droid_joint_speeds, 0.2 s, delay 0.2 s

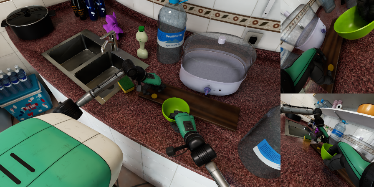R joints -12 80 12 140 -126 23 -143, 453 -157 105, 36 43 -83, 77 37 52, 0, tips 16 41 122, 21 58 125, 4 55 124, -12 53 122, -27 61 110. L joints 71 14 -47 78 58 -76 -8, 603 -23 66, 1 -1 -100, -59 81 -1, 25, tips 17 -19 107, 16 -74 108, 6 -44 74, -10 -40 66, -21 -39 60. Torso joints 220. Camera 56 -203 799, 56 26 -79, 38 -93 -4

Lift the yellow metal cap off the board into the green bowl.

[0.00, 0.00, 0.00, 0.00, 0.00, 0.00, 0.00, 1.00, 0.000, 0.000, 0.000, 0.000, 0.000, 0.000, 0.000, 0.000, 0.000, 0.000, 0.000, 0.000, 0.000, 0.000, 0.000, -0.02, 0.02, 0.01, 0.00, 0.01, 0.01, -0.02, 0.74, 0.000, 0.000, 0.000, 0.000, 0.000, 0.000, 0.000, 0.000, 0.000, 0.000, 0.000, 0.000, 0.000, 0.000, 0.000, 0.000]
